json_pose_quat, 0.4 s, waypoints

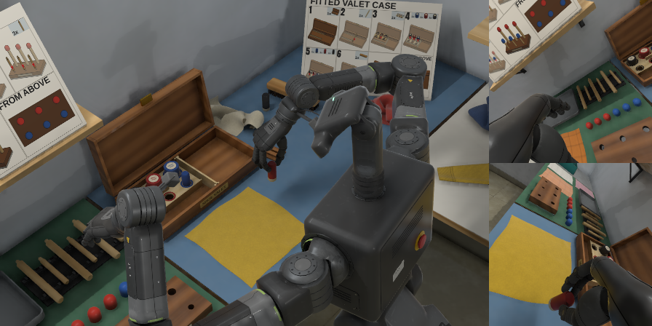R 396 -171 129, -1 0 -100, 46 89 -1, 17, tips 15 29 124, 25 60 125, 6 61 125, -10 42 56, -22 41 51. L 380 387 357, 0 0 -100, -100 0 0, 96, tips 15 12 123, 21 -106 124, 4 -106 125, -13 -107 122, -28 -104 102. Base. Camera -424 986 1496, 45 -57 -69, -81 -58 -5
{"right": {"position": [0.396, -0.171, 0.129], "rotation": [0.004, -0.235, -0.972, 0.002], "gripper": 0.017, "thumb": [0.015, 0.029, 0.124], "index": [0.025, 0.060, 0.125], "middle": [0.006, 0.061, 0.125], "ring": [-0.010, 0.042, 0.056], "little": [-0.022, 0.041, 0.051]}, "left": {"position": [0.380, 0.387, 0.357], "rotation": [0.001, 0.707, -0.707, 0.000], "gripper": 0.096, "thumb": [0.015, 0.012, 0.123], "index": [0.021, -0.106, 0.124], "middle": [0.004, -0.106, 0.125], "ring": [-0.013, -0.107, 0.122], "little": [-0.028, -0.104, 0.102]}, "base": [0.000, 0.000, 0.000]}

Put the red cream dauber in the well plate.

{"right": {"position": [0.458, -0.136, 0.132], "rotation": [-0.002, -0.293, -0.956, 0.004], "gripper": 0.002, "thumb": [0.016, 0.041, 0.121], "index": [0.023, 0.053, 0.123], "middle": [0.006, 0.056, 0.123], "ring": [-0.011, 0.042, 0.056], "little": [-0.021, 0.041, 0.052]}}
